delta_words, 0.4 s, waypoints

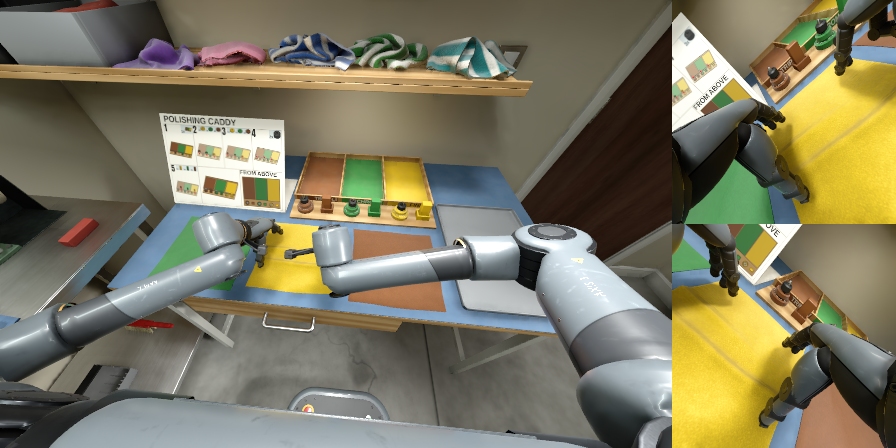R -27 543 368, -1 100 3, -1 -3 100, 96, tips 16 -13 122, 29 105 124, 6 107 125, -13 40 66. L -198 542 390, 2 100 3, -23 3 -97, 96, tips 17 13 122, 29 -106 123, 6 -107 125, -18 -106 121. Base. Head 5 49. Camera 1396, 0 75 66, 100 0 0

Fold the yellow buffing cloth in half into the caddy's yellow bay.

R down 17 near 1 tipaway 1t500500500i501502500m500500499r500500500 L down 17 near 1 cw 1t500500501i500500501m500500500r500500500 B500500500
